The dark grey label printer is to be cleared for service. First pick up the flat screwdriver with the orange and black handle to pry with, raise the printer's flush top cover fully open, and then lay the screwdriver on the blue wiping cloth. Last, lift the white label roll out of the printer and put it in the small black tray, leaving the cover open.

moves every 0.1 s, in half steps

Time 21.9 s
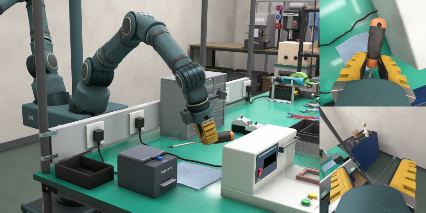C513 R331522649515532407401504485087e350482772 L538593554530594514533504406022e483514615

L503526498
L501510502500500500500
hold
L498500501
hold
L500500500
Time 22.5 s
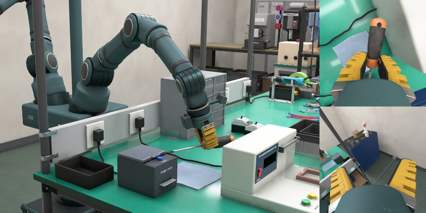C513 R331522649515532407401504485087e350481772 L538596554530594514533504406022e485516615

L497504500
L490514497
L485520493500502497500
L481516491
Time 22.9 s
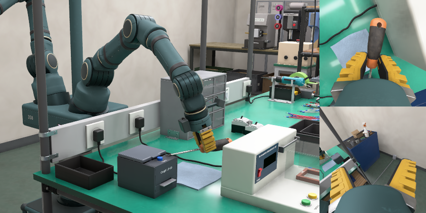C513 R331522649515532407401504485087e350481772 L536598553531594514533503406022e484517614

L477508492
L475502493
L478502493
L480504492500500503500
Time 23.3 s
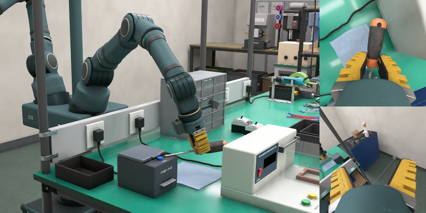C513 R331522649515532407401504485087e350481772 L532599552531594514532503405022e482516613

L487508495499500508500
L496512498496500515500
L500516500492500520500
L497514500492500523500
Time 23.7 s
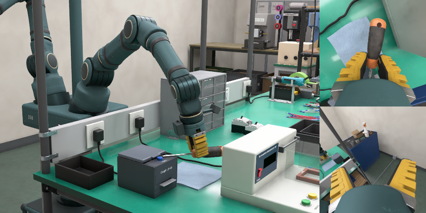C513 R331522649515532407401504485087e350481772 L531602551520597510533503406022e485517613

L497512500492500523500
L496514501492502523500
L494516499490502524500
L494514499492502523500
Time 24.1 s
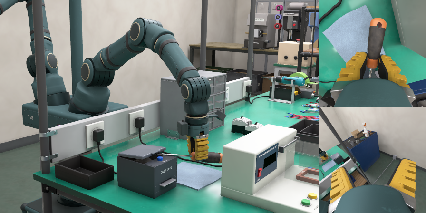C513 R331522649515532407401504485087e350481772 L530604551504600504532503405022e490520616

L496512501494502519500
L496510501494502516500
L498508501495502511500
hold
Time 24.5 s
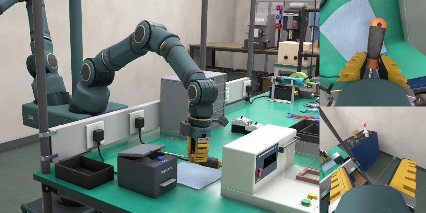C513 R331522649515532407401504485087e350481772 L530606551493600501532503405022e493523617

hold
hold
L498484504502500496500
L496466505503500490500
L493450507504502488500
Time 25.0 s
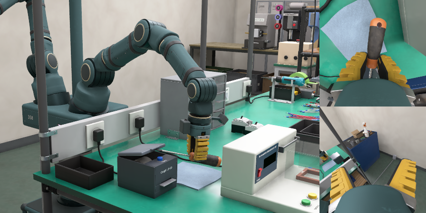C513 R332522649515532407401504485087e350481772 L530603552496600502532503405022e492520618

L490446510505502487500
L485446513505500487500
L482444516505502487500
L477444519505502487500
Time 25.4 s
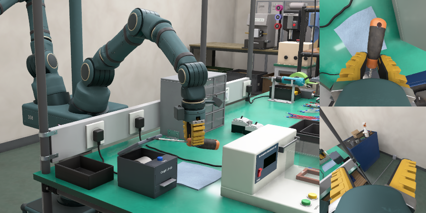C513 R331522649515532407401504486087e350481772 L527592554505600505532503405022e487511620

L473446521507500485500
L472450523506500484500
L469454525506500484500
L464456528507500485500
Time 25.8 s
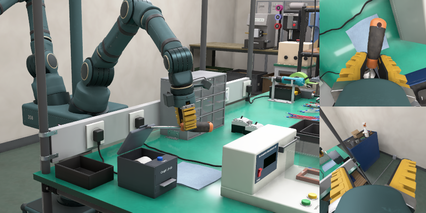C513 R331522649515532407401504486087e350481772 L521582559516598509532503405022e480501625

L460460531507500485500
L461468528505500487500
L459474529504500488500
L463484527503500493500
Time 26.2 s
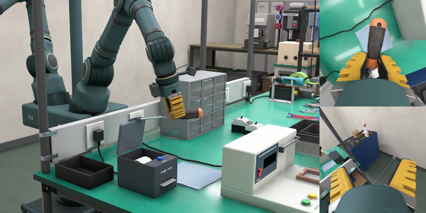C513 R331522649515532407401504486087e350481772 L513575565526596512533503406022e474493631

L467492523502500496500
L472500520
L478504518
L486502512
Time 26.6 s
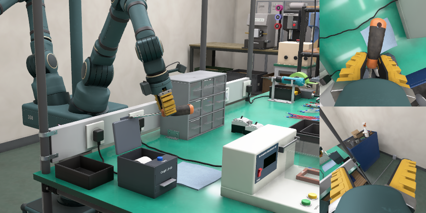C513 R331522649515532407401504485087e350481772 L507575569528595513533503406022e471489635

hold
L496500501501504502500
hold
hold
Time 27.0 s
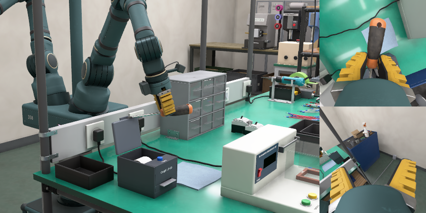C513 R331522649515532407401504485087e350481772 L507575570528595513534503406022e471489635

L519498499
L544502496
L572522501500506503500
L581550506500508503500
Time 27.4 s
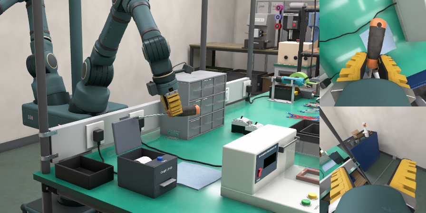C513 R331522649515532407401504485087e350481772 L514576569527595513531504405022e474491633

L575576505498510501500
L558590498498508501500
L539602492500508500500
L528608487500508500500e534558461
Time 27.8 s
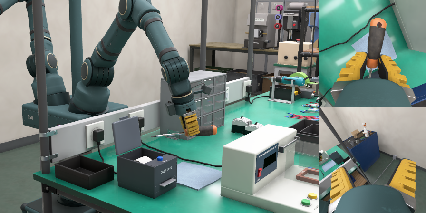C513 R331522649515532407401504485087e350481772 L527593570527596511526504403022e480500626

L521604488499508498500
L513594491497506500500
L505582494
L502566496500502500500
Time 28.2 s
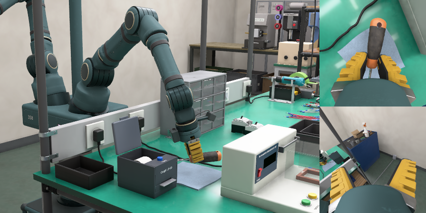C513 R331522649515532407401504485087e350482772 L530613568527596509522503402022e486511619

L499550498
L498534501
L498516501
hold
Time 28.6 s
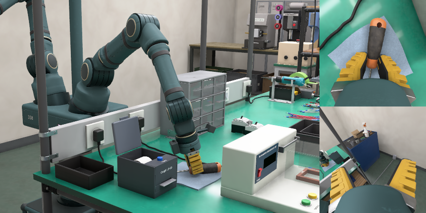C513 R331522649515532407401504485087e350482772 L530621568527596510521504402022e487516616

hold
hold
L500500500500500500536
hold
hold
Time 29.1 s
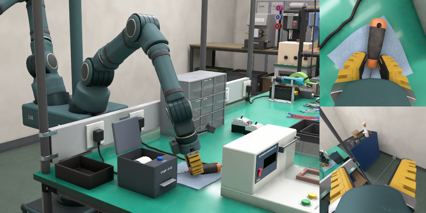C513 R331522649515532407401504485087e350482772 L530621568527596510521504402038e487516616

hold
hold
hold
hold
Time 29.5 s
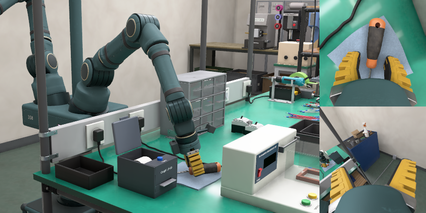C513 R331522649515532407401504485087e350482772 L530621568527596510521504402053e487516616

hold
hold
L499476498
L496448498500502500491
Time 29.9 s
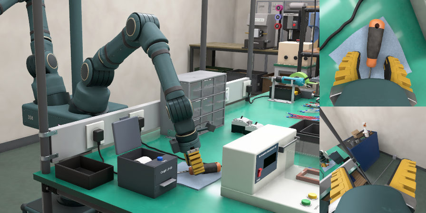C513 R331522649515532407401504485087e350482772 L530618567527596509521504402053e486515616

L485418493500506503500
L475408489501514509500
L467424482503522515500
L461448476504530519500
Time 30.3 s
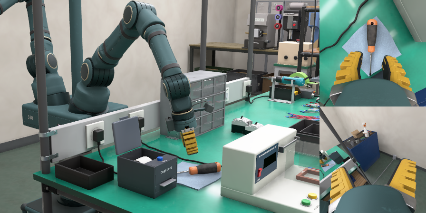C513 R331522649515532407401504485087e350482772 L525602565522597508509506401045e484506622

L458468476503534522500
L460476475502534520500
L460478475502534520500
L460478475505534521500
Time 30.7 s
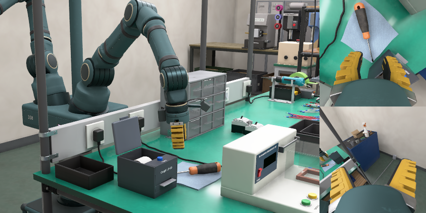C513 R331522649515532407401504485087e350482772 L516597560509599506484507402045e484505624

L458478476505534521500
L458478476503534522500
L459480477502532520500
L460478475502534520500
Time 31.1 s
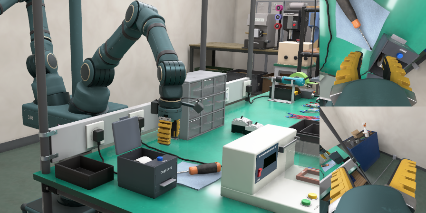C513 R331522649515532407401504485087e350482772 L508592554496600508460505409045e485507623

L457480474503534522500
L457484474504532519500
L450502472503524515500
L448518468501518512500
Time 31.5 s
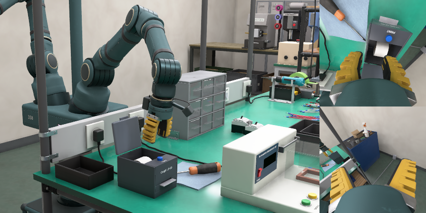C513 R331522650515532407401504485087e350482772 L498591549485598512442501419045e486511620

L453530472
L465530478
L482518488500500500500
hold
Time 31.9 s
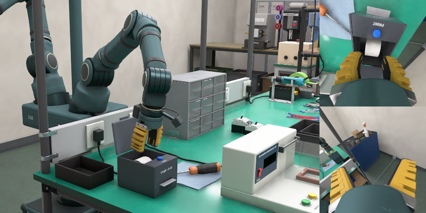C513 R331522649515532407401504485087e350482772 L492595545484598513439500421045e485515615

hold
hold
L496518505
L493536507
L493544507
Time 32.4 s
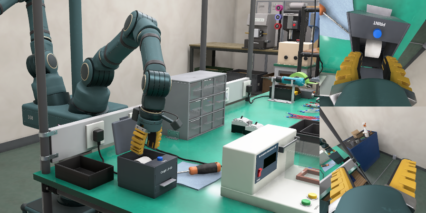C513 R331522649515532407401504485087e350482772 L491599546484598512439500421045e485516615

L495540506
L495538506
L493540507
L493538505
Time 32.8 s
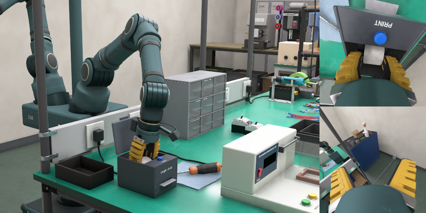C513 R331522649515532407401504485087e350482772 L490607547484598513439500421045e486518614

L495532503
L497520502
hold
hold
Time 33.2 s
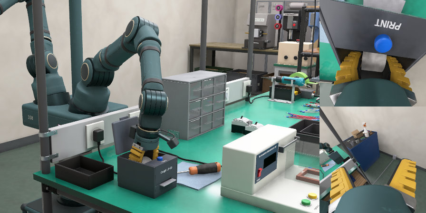C513 R331522649515532407401504485087e350482772 L489611547484598512439500421045e486520613

L500498500500502500486
hold
L500500500500500500500
hold
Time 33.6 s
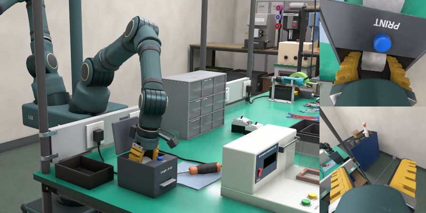C513 R331522649515532407401504485087e350482772 L489611547484598513439500421045e486520613

hold
hold
hold
hold
L500480500
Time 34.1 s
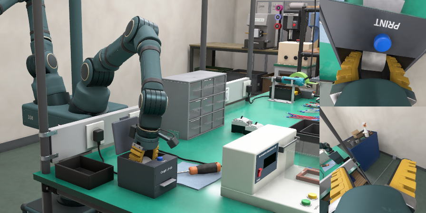C513 R331522649515532407401504485087e350482772 L489611547484598513439500421043e486520613

L500458500
L500438500
L502432499
L503418493
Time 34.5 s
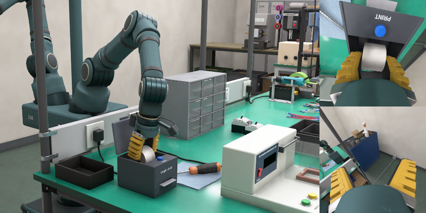C513 R331522649515532407401504485087e350482772 L490601547484598512439500421043e485515616

L500408486500504500500
L478424469494516499500
L454450449490530497500
L438476436487536495500
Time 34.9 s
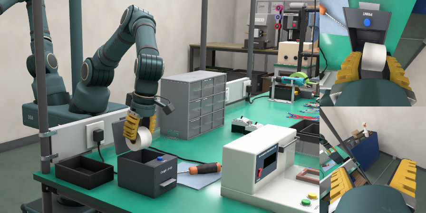C513 R331522650515532406401504486087e350482772 L486585541486598511431498428043e481511616

L436490435487538495500e478522469
L434494442485538496500
L435494453485538496500
L431496473484538494500
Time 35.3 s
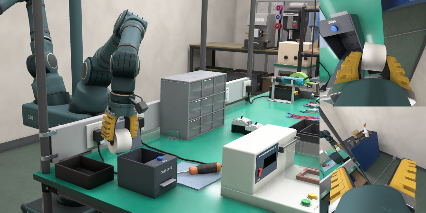C513 R331522649515532407401504486087e350481772 L473584529491600504414494449043e476515610

L427500493485538493500
L425502519487536495500
L425504536485538496500
L433504550485538496500
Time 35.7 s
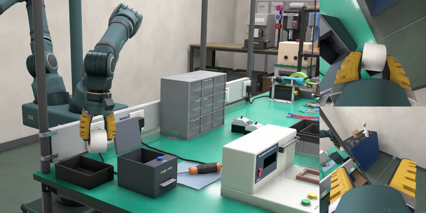C513 R331522649515532407401504486087e350481772 L457584531495600495403494475043e472508613

L442502561487538495500
L459498571488536496500
L471498580488538496500
L477502585488538496500
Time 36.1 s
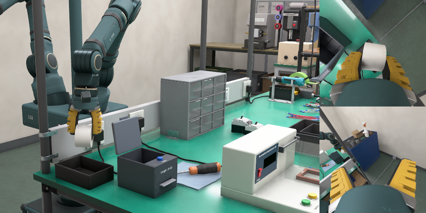C513 R331522649515532407401504485087e350481772 L448585545496599486400496502043e471497624

L479512584488536496500
L483540566490528497500
L490566541493518497500
L497572520
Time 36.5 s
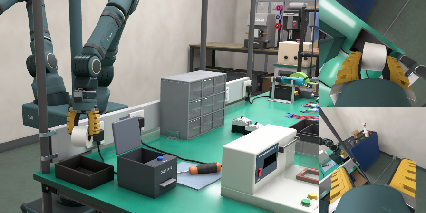C513 R331522650515532407401504485087e350481772 L444592559495598480403500522043e470491630

L499554506
L500528500
L500510500
L500500500
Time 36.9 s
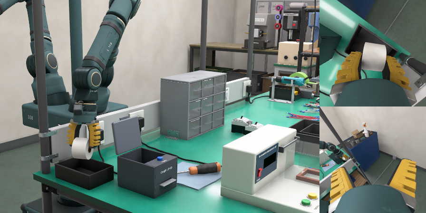C513 R331522649515532407401504485087e350481772 L444600560495598480403500523043e471494627

hold
L500502500
L500516500
L502532499
L500548500
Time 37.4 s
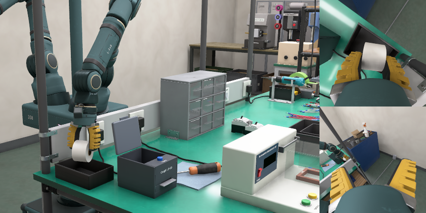C513 R331522649515532407401504485087e350481772 L444603560495598480403500523043e471496625

L500552500
L500546500
L500534500
L500524500
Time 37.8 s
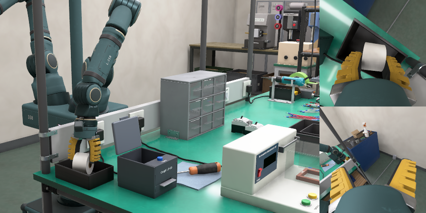C513 R331522649515532407401504485087e350481772 L444612559495598480403500523043e471501619

L501520502
L500512500
L500504500
hold
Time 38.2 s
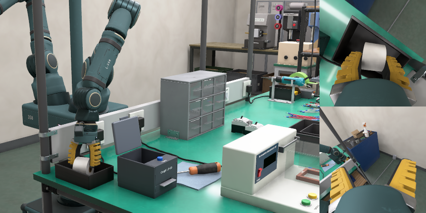C513 R331522649515532407401504485087e350481772 L444615559495598480403500523043e471502618

hold
L500500500500500500513
hold
hold
L500498500
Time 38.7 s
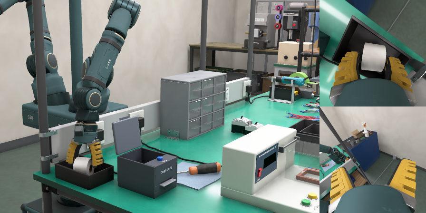C513 R331522649515532407401504485087e350481772 L444615559495598480403500523056e471502618

hold
hold
L500488500
L500468500
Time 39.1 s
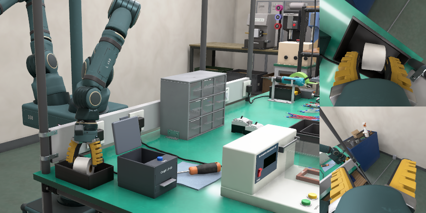C513 R331522649515532407401504485087e350481772 L444613559495598480403500523056e471502618

L501440502500500500531
L501420504
L501404504
L501402509
